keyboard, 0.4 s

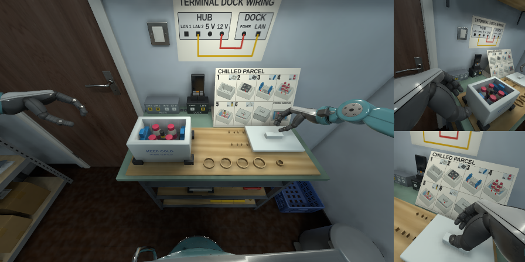R 364 408 411, -50 87 0, 0 0 100, 25, tips 15 27 124, 22 67 125, 4 67 125. L -380 270 313, 70 71 -9, -14 0 -99, 39, tips 15 -20 124, 21 -74 125, 4 -74 125. Base. Head -3 47. Camera 525, 0 73 68, 100 0 0

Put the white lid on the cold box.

R> d6 f9 w1
